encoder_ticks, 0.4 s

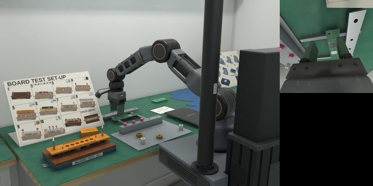R joints -19 48 73 0 60 -80, 592 187 874, 0 0 -100, 99 16 0, 54. Torso joints 452. Base. Camera -693 756 1322, 85 -47 -25, -48 -88 -1
1829,2589,2876,2051,2728,1134,54,452,0,0,2048

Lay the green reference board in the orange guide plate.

1906,2643,2831,2048,2716,1058,54,452,0,0,2048
